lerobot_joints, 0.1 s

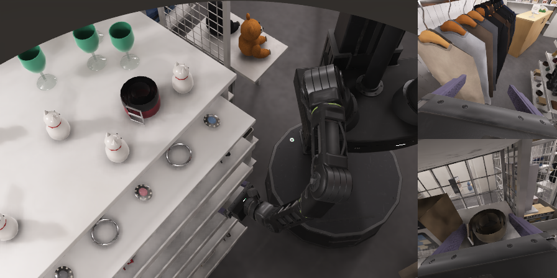R joints 3 83 -40 103 130 -47 172, 185 -526 29, -63 -67 -39, -73 69 0, 110. L joints 14 -37 1 143 31 35 101, 412 210 474, 69 -37 -62, -56 -82 -14, 110. Torso joints 507. Camera 835 -550 1634, -47 0 -88, 8 100 -4
{"right_j1.pos": 2.9, "right_j2.pos": 83.2, "right_j3.pos": -40.1, "right_j4.pos": 102.7, "right_j5.pos": 129.6, "right_j6.pos": -46.8, "right_j7.pos": 171.7, "right_grip.pos": 100, "left_j1.pos": 13.9, "left_j2.pos": -37.3, "left_j3.pos": 0.6, "left_j4.pos": 143.5, "left_j5.pos": 30.9, "left_j6.pos": 35.4, "left_j7.pos": 100.9, "left_grip.pos": 100, "t1.pos": 506.5}

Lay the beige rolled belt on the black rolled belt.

{"right_j1.pos": 3.6, "right_j2.pos": 84.6, "right_j3.pos": -41.3, "right_j4.pos": 102.3, "right_j5.pos": 129.5, "right_j6.pos": -45.0, "right_j7.pos": 171.9, "right_grip.pos": 100, "left_j1.pos": 13.9, "left_j2.pos": -37.2, "left_j3.pos": 0.5, "left_j4.pos": 143.7, "left_j5.pos": 31.0, "left_j6.pos": 35.2, "left_j7.pos": 100.5, "left_grip.pos": 100, "t1.pos": 507.8}
